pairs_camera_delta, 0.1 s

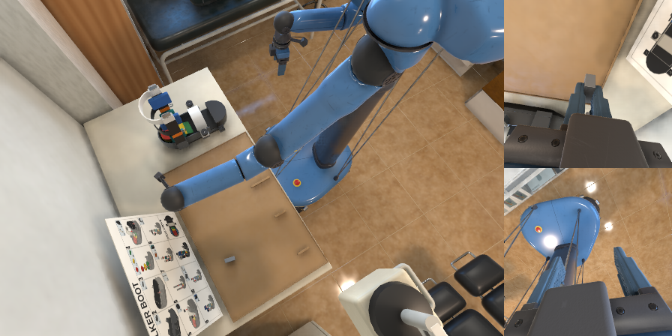R 117 -445 1241, 1 34 94, -18 -92 34, 72. L -269 102 1072, -17 4 99, -86 48 -17, 13. Base. Camera 1121, -1 -34 -94

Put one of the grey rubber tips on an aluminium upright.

R: position x=+0 y=+0 z=+0 rotation rx=+0.1 ry=+0.1 rz=-0.1 | L: position x=-4 y=-5 z=-4 rotation rx=-0.9 ry=+0.3 rz=+4.1 grip=-13 | base forward=+0 left=+0 turn_left=+0.0
